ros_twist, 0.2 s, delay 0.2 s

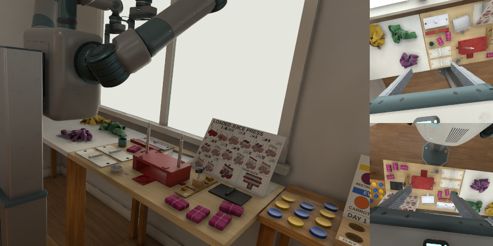R 364 -22 588, -1 -1 -100, 0 100 -1, 128. L 470 332 544, 0 -1 -100, 0 -100 1, 128. Base. Camera -378 -933 542, 75 62 -22, 65 -75 11

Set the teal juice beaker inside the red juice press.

right_twist: {linear: {x: -0.003, y: -0.019, z: 0.000}, angular: {x: 0.01, y: -0.01, z: 0.00}}
right_gripper: {position: 0.128}
left_twist: {linear: {x: -0.003, y: -0.019, z: 0.005}, angular: {x: 0.01, y: -0.01, z: 0.00}}
left_gripper: {position: 0.128}
cmd_vel: {linear: {x: -0.003, y: -0.002}, angular: {z: 0.00}}
